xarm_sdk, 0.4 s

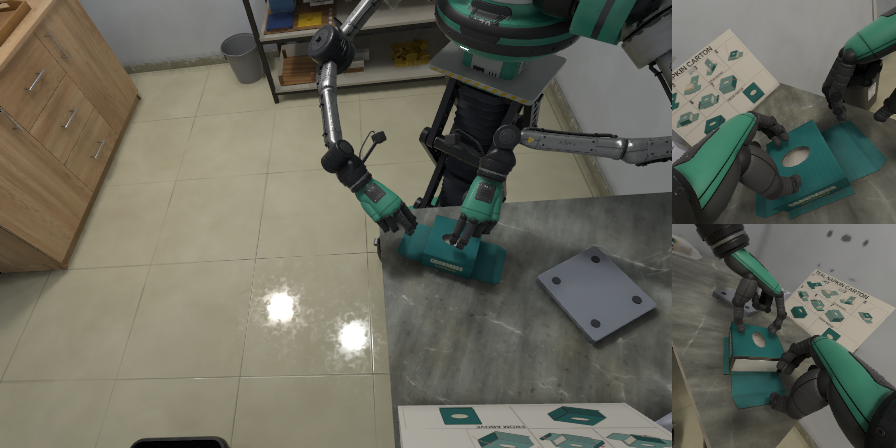R 440 50 72, -15 37 -92, 25 91 33, 35, tips 15 22 125, 24 72 126, 6 72 125, -10 41 66, -22 39 60. L 386 168 80, 20 -7 -98, -93 -33 -16, 52, tips 15 -14 124, 23 -80 125, 7 -80 125, -10 -41 63, -22 -40 58. Base. Camera 854 318 834, -35 -43 -83, -65 75 -12
right.set_servo_cartesian([439.6, 50.4, 72.3, 160.3, -13.3, 169.5])
right.set_gripper_position(307)
right.move_thumb(14.7, 22.1, 124.5)
right.move_index(23.6, 71.6, 125.7)
right.move_middle(6.1, 71.9, 125.5)
right.move_ring(-9.7, 40.6, 65.8)
right.move_little(-21.5, 38.8, 59.7)
left.set_servo_cartesian([386.1, 168.0, 79.8, -170.5, -7.4, -71.7])
left.set_gripper_position(458)
left.move_thumb(15.1, -13.7, 124.2)
left.move_index(23.2, -80.4, 124.9)
left.move_middle(6.8, -80.4, 124.9)
left.move_ring(-10.2, -41.2, 63.4)
left.move_little(-22.0, -40.5, 57.8)
base.move(0.0, 0.0, 0.0)

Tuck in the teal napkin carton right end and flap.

right.set_servo_cartesian([434.6, 42.2, 84.2, 150.8, -6.2, 183.8])
right.move_thumb(14.9, 22.0, 124.5)
right.move_index(23.5, 71.1, 125.2)
right.move_middle(5.9, 71.6, 124.8)
right.move_little(-21.3, 38.8, 59.8)
left.set_servo_cartesian([399.3, 173.8, 77.6, -177.2, -7.4, -71.5])
left.set_gripper_position(466)
left.move_thumb(15.2, -13.7, 124.2)
left.move_index(23.3, -80.0, 125.0)
left.move_middle(6.8, -80.6, 124.9)
left.move_ring(-10.1, -40.1, 65.6)
left.move_little(-21.0, -39.2, 59.2)
base.move(0.1, 0.0, 0.0)
